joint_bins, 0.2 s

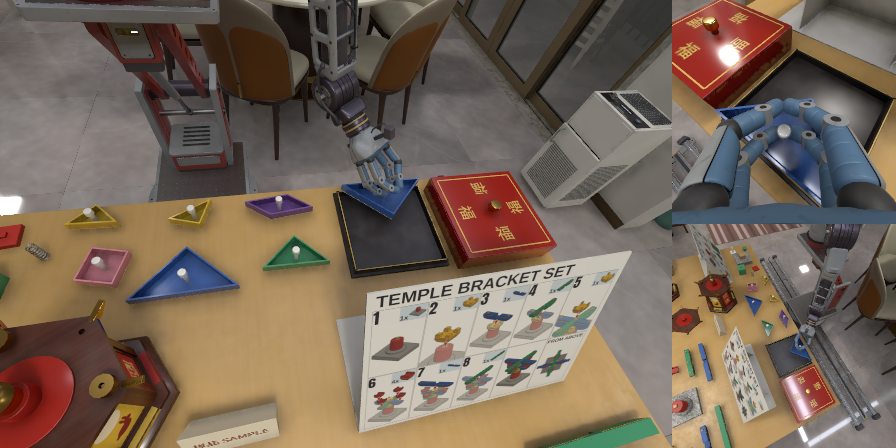R joints -60 72 99 25 -43 85, 537 561 79, 61 48 -63, 62 -79 0, 0, tips 18 -7 146, 18 6 146, -18 11 147, -18 -11 147. Torso joints 612. Base. Camera 955 274 623, -51 21 -83, 21 97 11

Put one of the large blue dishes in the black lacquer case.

128 130 126 130 130 128 0 128 128 128 128 128 128 128 128 128 128 128 128 128 128 128 128
